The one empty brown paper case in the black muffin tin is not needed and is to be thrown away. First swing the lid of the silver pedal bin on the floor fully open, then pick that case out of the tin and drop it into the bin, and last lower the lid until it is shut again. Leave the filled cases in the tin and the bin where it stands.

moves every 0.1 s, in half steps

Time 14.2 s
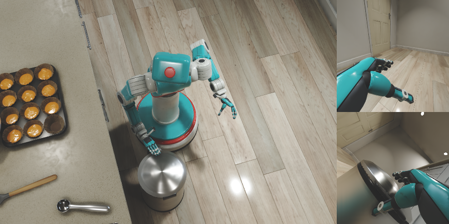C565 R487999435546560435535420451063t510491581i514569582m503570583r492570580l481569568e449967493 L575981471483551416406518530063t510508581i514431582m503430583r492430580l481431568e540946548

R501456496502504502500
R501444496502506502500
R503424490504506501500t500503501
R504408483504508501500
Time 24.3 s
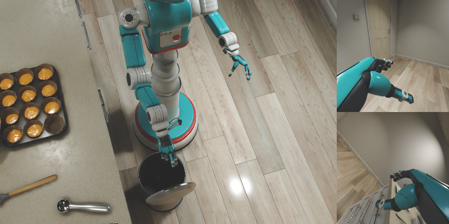C565 R505843368514589456527454415049t510502582i516560583m504562583r493527544l486526540e472839445 L575882471483551416406518530063t510508581i514431582m503430583r492430580l481431568e537858551

R412508538498520500500t500504500i500492500m500490500
R402510541498522500500t500505500i500496500m500495500
R400510541500522498500t500502500
R401510543500522498500t500512498i499497499m500496499r500500499l500500499
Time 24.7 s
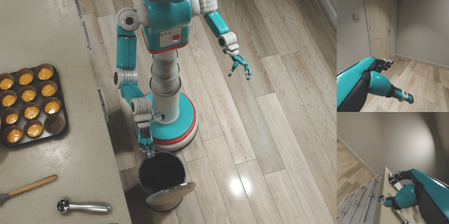C565 R483846376507588453512453413031t510510582i516552583m504552583r493527544l486526540e459849451 L575882471483551416407518530063t510508581i514431582m503430583r492430580l481431568e537858551

R401510545500522500500t500500499i500498500m500499500r500500499
R401510545500520500500t500509498i499493499m500494499
R401510545500520500500t500496501i501500500m500501500r500500501
R403510547498520500500i500501500m500501500r500500501l501500501
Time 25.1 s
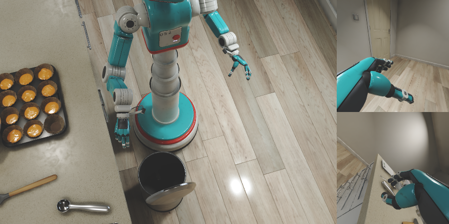C565 R462848385500588453498453412020t510517581i515547583m504548582r493526543l486526539e447855460 L575882471483551416406518530063t510508581i514431582m503430583r492430580l481431568e537858551

R405510548500520500500
R406508550500518500500
R406508552500518500500
R406508554500518500500
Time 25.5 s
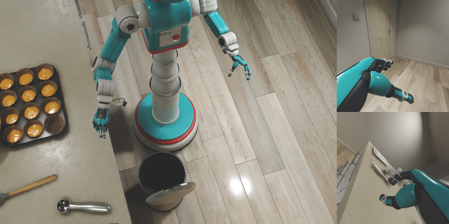C565 R441850396494588453486452413028t510512582i516549583m504550582r493526544l486526540e436858471 L575882471483551416407518530063t510508581i514431582m503430583r492430580l481431568e537858551

R406506554500520500500
R406506554502520500500
R408506554502520500500
R408506556502520500500
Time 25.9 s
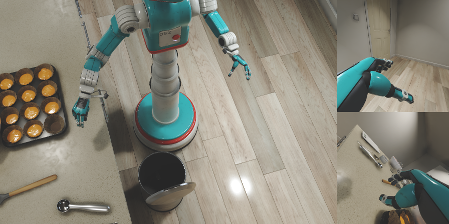C565 R421852407488588455474453416028t510512582i516549583m504550582r493526544l486526540e430858483 L575882471483551416407518530063t510508581i514431582m503430583r492430580l481431568e537858551

R410508556500520500500
R410512554502524502500
R412516550502526502500
R434528533502526502500
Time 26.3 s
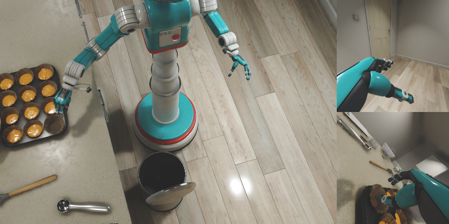C565 R404854417481589458462454420028t510512582i516549583m504550582r493526544l486526540e429858491 L575882471483551416407518530063t510508581i514431582m503430583r492430580l481431568e537858551

R459536513502522502500
R480538503
R494532499500504500500
R500520500
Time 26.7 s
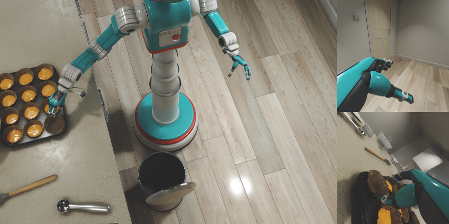C565 R395862419476589462453455424028t510512582i516549583m504550582r493526544l486526540e431860492 L575882471483551416407518530063t510508581i514431582m503430583r492430580l481431568e537859551

hold
hold
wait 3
R502496504
hold
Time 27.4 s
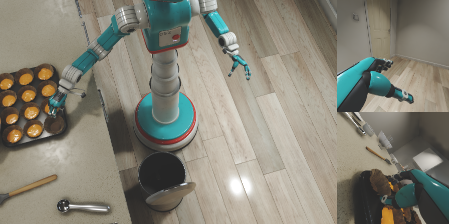C565 R396863419476589462453455425028t510512582i516549583m504550582r493526544l486526540e432860492 L575882471483551416407518530063t510508581i514431582m503430583r492430580l481431568e537859551

R502496502
hold
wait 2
R502502504
R502506502
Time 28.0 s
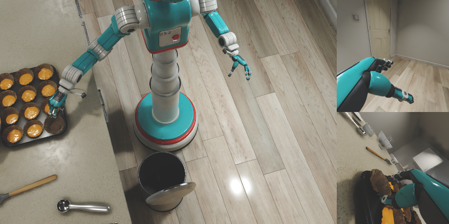C565 R396864419476589462452455425028t510512582i516549583m504550582r493526544l486526540e432860492 L575882471483551416407518530063t510508581i514431582m503430583r492430580l481431568e537859551

R502508502
R502508502
R502510502
R502510502
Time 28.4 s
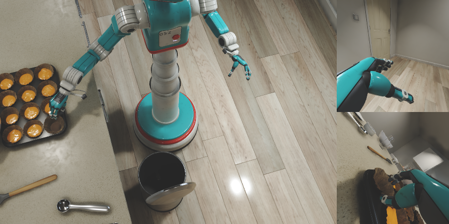C565 R396866419476589462453455425028t510512582i516549583m504550582r493526544l486526540e432861492 L575882471483551416406518530063t510508581i514431582m503430583r492430580l481431568e537859551

R500508502
R501508504
R501508504
R502508502
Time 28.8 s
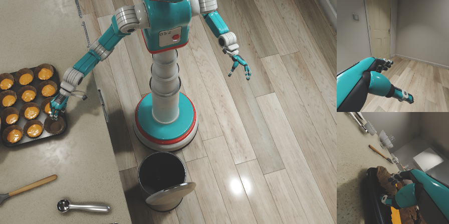C565 R396868419476589461453455425027t510513582i516549583m504550582r493526544l486526540e433862492 L575882471483551416406518530063t510508581i514431582m503430583r492430580l481431568e537859551

R502508502
R500498502
R498496500
hold
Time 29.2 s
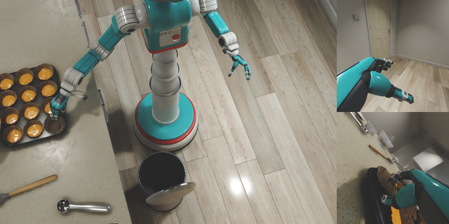C565 R396868419476589462452455425027t510513582i516549583m504550582r493526544l486526540e433862492 L575882471483551416407518530063t510508581i514431582m503430583r492430580l481431568e537859551

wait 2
Rt500499500
Rt500505500i500495500m500495500
R500500500
R500502500t500505500i500495500
R498504500t500505500i500494500m500495500
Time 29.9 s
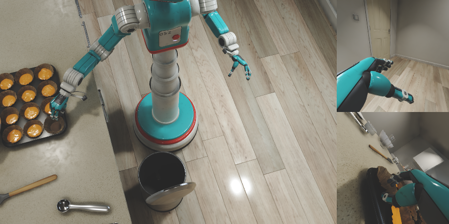C565 R396868418476589462452455425018t510517582i516545583m504546582r493526544l486526540e433862492 L575882471483551416406518530063t510508581i514431582m503430583r492430580l481431568e537859551

R498504500t500505500i500494500m500495500
R500502498i500494500
R500502498t500504500i500494500m500495500
Rt500505500i500494500m500495500
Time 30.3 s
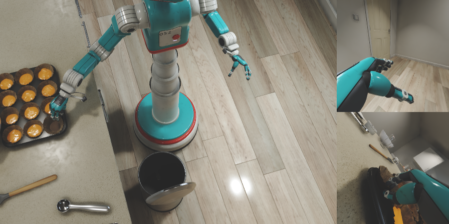C565 R395869418476589462452455425007t510522582i516538583m504540583r493526544l486526540e433861491 L575882471483551416406518530063t510508581i514431582m503430583r492430580l481431568e537859551

Ri500494499m500495500
Rt500506500m500495500
Rt500505500m500495500
Rt500505498i499498499m500499499
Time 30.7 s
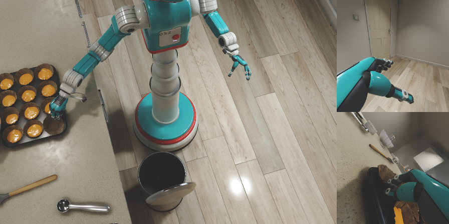C565 R395869418476589462452455425000t510525583i516534583m504535583r493526544l486526540e433861491 L575882471483551416407518530063t510508581i514431582m503430583r492430580l481431568e537859551

Rt501511495i498495498m500497497r500500498l500500499
R501490504t501512494i498494498l500500498
R501478504i498493498m499495498
R500460502t502510496r500500498
